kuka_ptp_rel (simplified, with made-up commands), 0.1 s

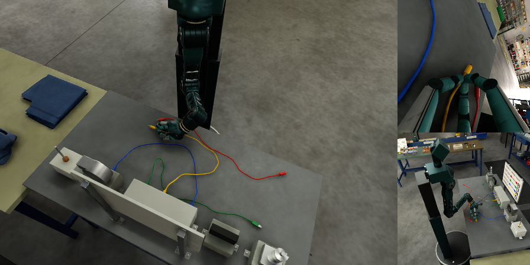R joints -18 -15 127 -46 -95 156, 277 -125 16, -24 -81 -53, -91 0 42, 2, tips 0 -9 153, 8 5 153, -8 5 153. Torso joints 656. Base. Camera 927 137 1032, -55 -5 -83, -17 98 5

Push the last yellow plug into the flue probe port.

PTP_REL {A1 -0.03, A2 0.00, A3 -0.11, A4 0.00, A5 0.05, A6 0.10}
GRIP(0.3)
SET_thumb({thumb_x 0.0, thumb_y -1.8, thumb_z -0.3})
SET_index({index_x -1.4, index_y -0.5, index_z 0.2})
SET_middle({middle_x -2.3, middle_y 0.9, middle_z 0.2})
